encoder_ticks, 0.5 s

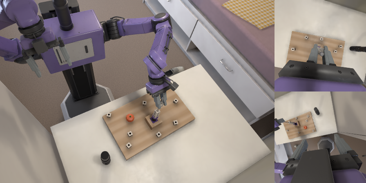R joints 156 24 78 70 -2 -132 99, 428 -101 473, 38 10 -92, 2 -99 -10, 94. L joints 129 46 74 87 63 102 15, 607 263 254, 47 7 -88, 13 -99 0, 20. Torso joints 719. Base. Camera 895 -52 1042, -42 27 -87, 41 91 8
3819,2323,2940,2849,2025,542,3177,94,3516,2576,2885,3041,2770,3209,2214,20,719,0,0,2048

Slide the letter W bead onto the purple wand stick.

3819,2324,2940,2850,2024,542,3177,94,3458,2619,2875,3119,2747,3134,2293,0,719,0,0,2048
